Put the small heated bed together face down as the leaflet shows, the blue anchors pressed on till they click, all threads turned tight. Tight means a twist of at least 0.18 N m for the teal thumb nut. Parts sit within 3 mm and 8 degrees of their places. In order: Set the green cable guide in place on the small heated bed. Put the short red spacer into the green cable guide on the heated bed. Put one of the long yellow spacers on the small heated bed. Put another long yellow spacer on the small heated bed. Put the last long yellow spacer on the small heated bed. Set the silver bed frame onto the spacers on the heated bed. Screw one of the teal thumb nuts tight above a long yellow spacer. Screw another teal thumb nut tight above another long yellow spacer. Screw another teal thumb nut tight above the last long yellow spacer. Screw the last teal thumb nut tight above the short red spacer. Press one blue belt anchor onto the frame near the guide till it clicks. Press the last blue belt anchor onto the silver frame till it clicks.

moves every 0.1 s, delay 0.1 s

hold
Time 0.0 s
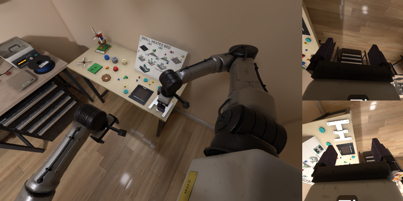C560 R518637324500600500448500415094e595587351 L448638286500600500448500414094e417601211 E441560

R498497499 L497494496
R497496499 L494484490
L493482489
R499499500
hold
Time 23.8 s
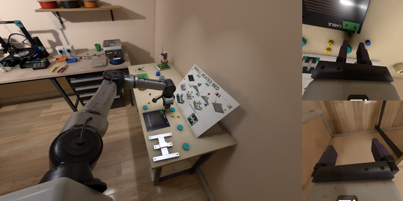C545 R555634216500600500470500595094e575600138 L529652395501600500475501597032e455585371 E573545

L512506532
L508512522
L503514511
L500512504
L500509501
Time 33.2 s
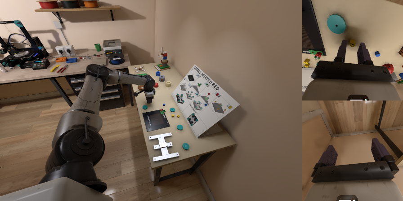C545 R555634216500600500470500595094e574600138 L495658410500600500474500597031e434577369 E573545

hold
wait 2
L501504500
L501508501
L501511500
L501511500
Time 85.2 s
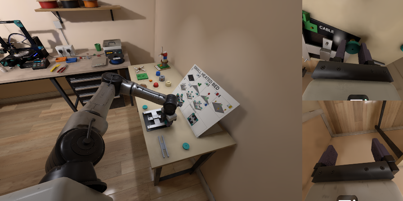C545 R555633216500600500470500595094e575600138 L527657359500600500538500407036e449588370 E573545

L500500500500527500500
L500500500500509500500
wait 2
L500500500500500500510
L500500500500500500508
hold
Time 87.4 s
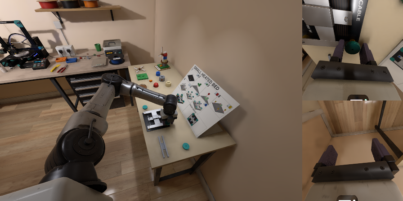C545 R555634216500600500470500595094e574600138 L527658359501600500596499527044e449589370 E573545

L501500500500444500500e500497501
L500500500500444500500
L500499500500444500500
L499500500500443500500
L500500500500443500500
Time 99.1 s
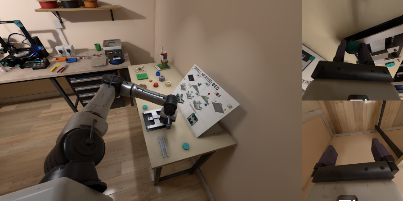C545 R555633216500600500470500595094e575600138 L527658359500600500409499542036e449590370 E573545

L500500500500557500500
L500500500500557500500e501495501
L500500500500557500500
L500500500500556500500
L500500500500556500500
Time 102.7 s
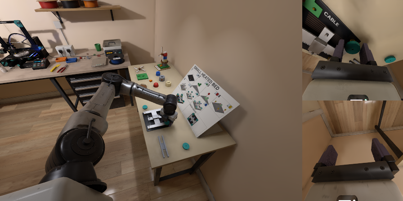C545 R555633216500600500470500595094e575600138 L527658359501600500584499446044e449588370 E573545

L500500500500446501500
L500499500500446500500
L500500500500445500500
L500500500500445500500
L500500499500446500500e502499500
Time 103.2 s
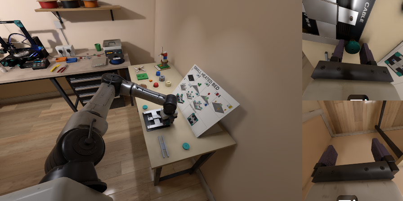C545 R555633216500600500470500595094e574600138 L527658359500600500592500540044e449589370 E573545

L500499500500446500500
L500499500500446500500
L500500500500446500500
L500500500500446500500
L500500500500446500500
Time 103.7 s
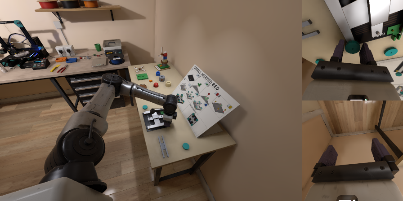C545 R555634216500600500470500595094e574600138 L527658359500600501518499598044e449589370 E573545

L500500500500445500500
L500500500500445500500
L500500500500446500500
L500500500500446500500e499497501
L500500500500446500500
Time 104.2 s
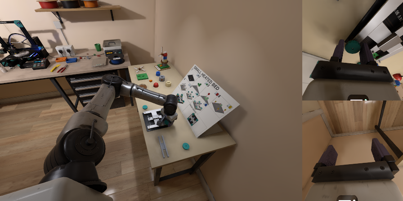C545 R555634216500600500470500595094e574600138 L527658359500600500428499569044e449591370 E573545

L500499501500446500500
L500500500500446500500
L500500499500446500500
L500500499500447500500
L500499500500463500500
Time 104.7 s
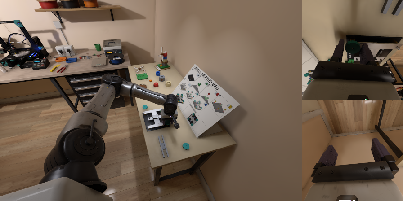C545 R555633216500600500470500595094e575600138 L527657359499600500402499479044e449590370 E573545

L500500501500484499500
hold
L499500500500500500460
L500500499500500500460
L500500500500500500460
L500500500
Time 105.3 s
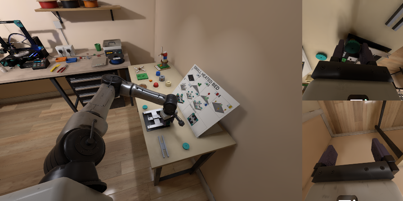C545 R555633216500600500470500595094e575600138 L527657359500600500410500456044e448590370 E573545

hold
L500500500500500500462
L500500500500502500500
L500500500500518500500
L500501500500540500500
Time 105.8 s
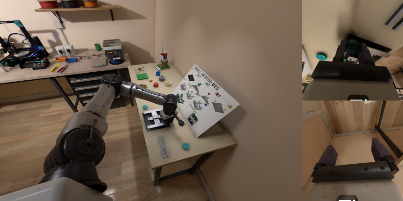C545 R555633216500600500470500595094e575600138 L527657359500600500410500457036e448590370 E573545

L500502500500552500500
L500503500500555500500
L500503500500556500500
L499504499500556500500
L499505499500556500500e501496501
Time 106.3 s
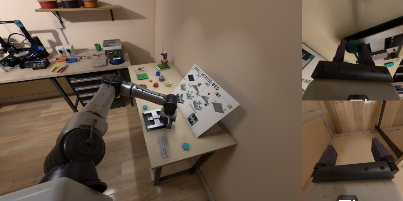C545 R555633216500600500470500595094e575600138 L527657359500600500409500541036e448590370 E573545

L499505499500556500500
L499506499500556500500
L499507499500554500500
L499507499500537500500
L499507499500516500500
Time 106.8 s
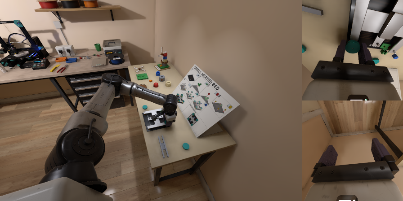C545 R555633216500600500470500595094e575600138 L527657359500600500493500600036e449589370 E573545

hold
hold
L499507499500521500500
L499507499500543500500
L499507499500553500500
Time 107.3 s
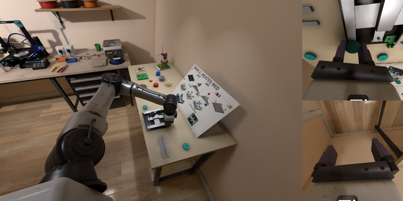C545 R555633216500600500470500595094e575600138 L527657359500600500510500599036e449589370 E573545

L499507499500553500500
L499507499500553500500
L499507499501554500500
L499508500501554500500
L499508500500550500500
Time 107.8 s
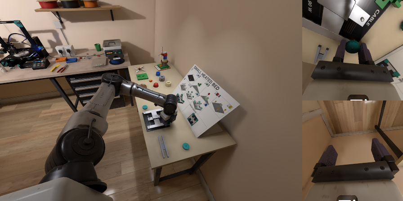C545 R555633216500600500470500595094e575600138 L527657359500600500587500549036e449589370 E573545

L499508500500532500500
L499508500500513500500
hold
hold
L499508499500516500500
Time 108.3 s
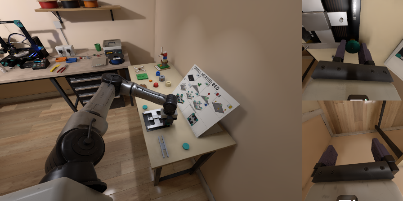C545 R555633216500600500470500595094e575600138 L527657359500600500600500503036e449589370 E573545

L499508499500529500500
L499508499500523500500
L499507499500510500500
hold
hold
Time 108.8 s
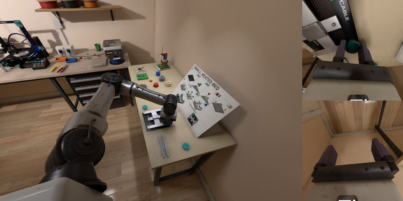C545 R555633216500600500470500595094e575600138 L527657359500600500597500476037e449589370 E573545

L500504500500500500500
L500501500500500500510
L500500500
hold
hold
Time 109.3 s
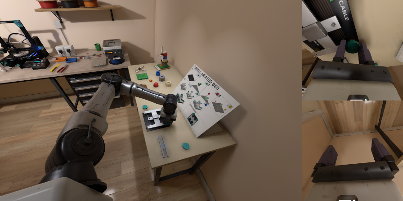C545 R555633216500600500470500595094e575600138 L527657359500600500597500476036e449588370 E573545

hold
hold
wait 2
L500492500500490500500
L501484498500479500507
L507483490500470500500e505495501
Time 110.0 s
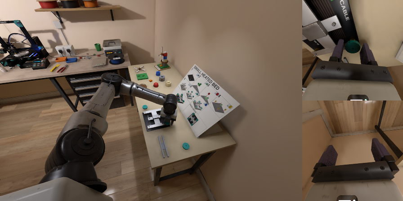C545 R555633216500600500470500595094e575600138 L527656359500600500598500481046e449588370 E573545

L512488481500464500500
L517494474500461500500
L518499471500460501500
L518500471500460500500
L518500471500459500500
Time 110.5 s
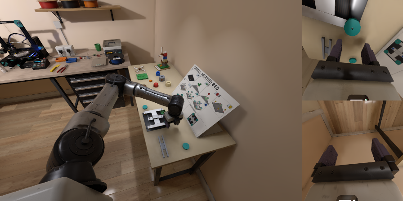C545 R555633216500600500470500595094e575600138 L533651349500600500590500543054e455590370 E573545

L518501472499459500500
L518501471499460500500
L518500471500460500500
L518500472500460500500
L518502472500460500500
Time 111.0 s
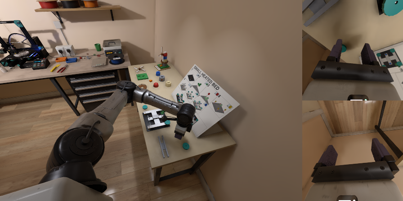C545 R555633216500600500470500595094e575600138 L543651334500600500539500592054e468599367 E573545

L517504473500461500500
L513507479500467500500e519512491
L508510487500475500500
L503511494500486500500
L500511498
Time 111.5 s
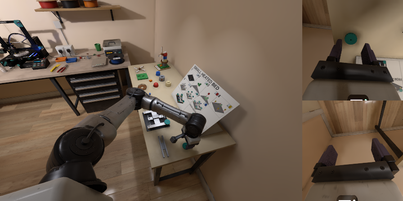C545 R555633216500600500470500595094e574600138 L550653323500600501478499597053e479606362 E573545

L500509500
L500507500
L500504500
L500503500
hold
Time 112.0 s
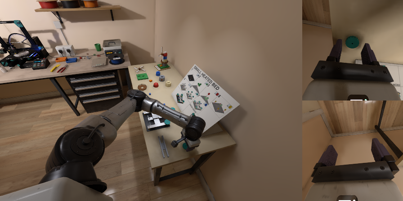C545 R555633216500600500470500595094e575600138 L550658322500600500474500596053e479608361 E573545

hold
hold
L501504500
L501508500
L500511499
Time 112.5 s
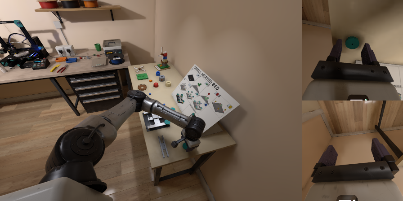C545 R555633216500600500470500595094e575600138 L551659322500600500474500596053e479609361 E573545

L500512500
L500509500
L500505500
L500502500
hold
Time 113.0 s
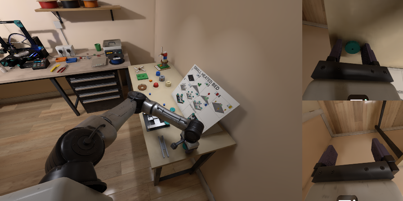C545 R555633216500600500470500595094e575600138 L550663322500600500474500596053e479611360 E573545

hold
L500500500499500500460
L500500500499500500460
L500500500500500500460
hold
L500500500500500500460
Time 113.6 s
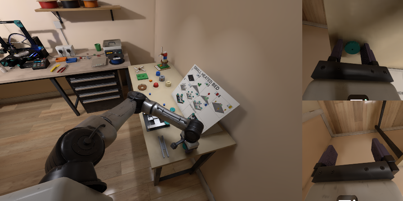C545 R555633216500600500470500595094e575600138 L550664322500600500474500596046e479611360 E573545

L500500500500500500462
hold
hold
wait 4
L499487501500492500500
L495474503500483500500
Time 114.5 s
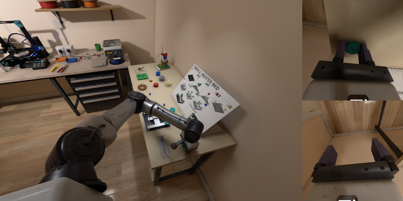C545 R555633216500600500470500595094e575600138 L550663322500600500473500596037e479610360 E573545

L482470511500475500500
L467474519500471500500
L456482524500469500500
L453490526500468501500
L453496526499467501500
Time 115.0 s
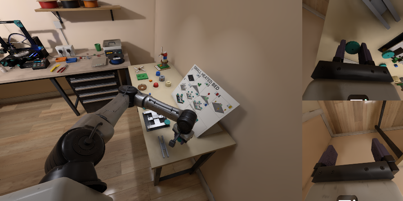C545 R555633216500600500470500595094e574600138 L538651328501600500435500576037e466603366 E573545

L454499526499468500500
L453500527500468500500
L452500526500468500500
L453500526500468500500
L455500525500469500500
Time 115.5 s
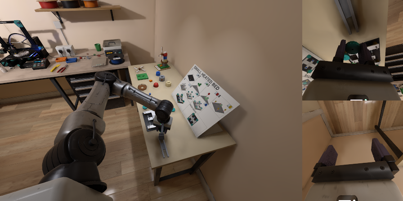C545 R555633216500600500470500595094e575600138 L514650342501600500404501527037e439583370 E573545

L463503521500474501500
L473506515500480501500
L486509508500489500500
L496509502
L500507500
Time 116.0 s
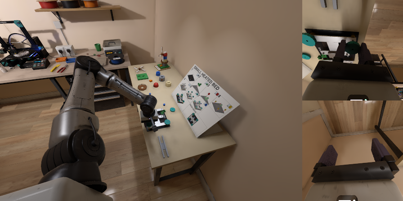C545 R555633216500600500470500595094e575600138 L497652352500600500401500486037e427566367 E573545

L501504500
hold
hold
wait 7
L500501499
L500503499
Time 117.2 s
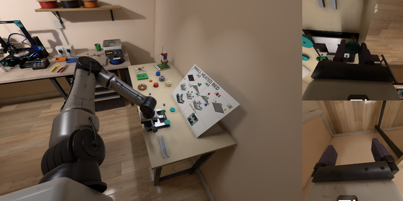C545 R555633216500600500470500595094e575600138 L497654352500600500401500486037e428567368 E573545

L500504499
L500505500
L500505501
L500505500
L500505500
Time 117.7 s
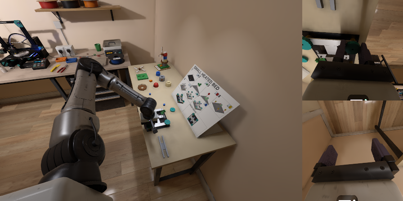C545 R555634216500600500470500595094e575600138 L497656351500600500401500486037e428568368 E573545

L500503500
hold
hold
L500501500500522500500
L500502500500545500500
L500502500500556500500
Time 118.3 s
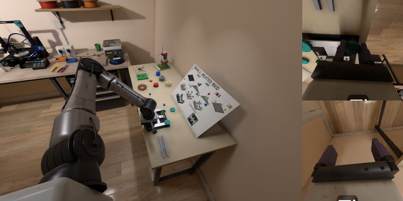C545 R555634216500600500470500595094e575600138 L497657351500600500400500497037e429569368 E573545

L499501500500557500500
L499501500500558500500
L499501500500558500500
L499501500500557500500
L500502500500557500500
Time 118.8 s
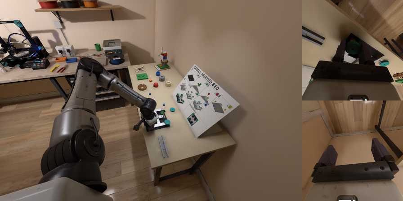C545 R555634216500600500470500595094e574600138 L497657351500600500445500583037e429568368 E573545

L500501500500557500500
L500501501500557500500e500504500
L500502501500557500500
L500502501500557500500
L500501501500557500500
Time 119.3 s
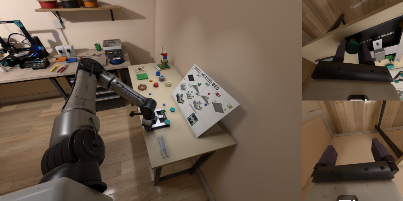C545 R555633216500600500470500595094e575600138 L497657351500600500542500591037e429569368 E573545

L500501501500557500500
L500502501500557500500
L500502501500557500500
L500502501500557500500
L500501501500557500500
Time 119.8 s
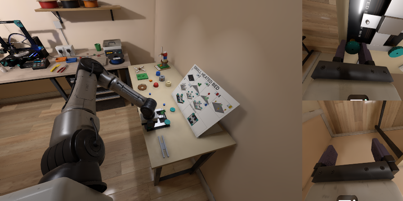C545 R555633216500600500470500595094e575600138 L497657352500600500600500500037e429569368 E573545

L500502501500557500500
L500502501500557500500
L500502500500557500500
L500501500500557500500
L500502500500557500500
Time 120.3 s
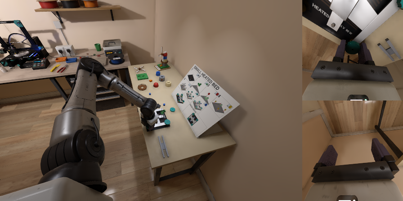C545 R555633216500600500470500595094e575600138 L497657351500600500561500421037e429568368 E573545

L500502500500553500500
L500502500500534500500
L500502500500514500500
hold
hold
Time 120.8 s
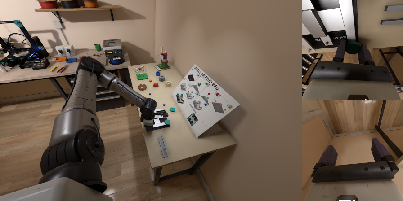C545 R555633216500600500470500595094e575600138 L497657351500600500494500400037e429568368 E573545

L500500500
hold
hold
hold
L500500500500500500510
L500500500500500500507
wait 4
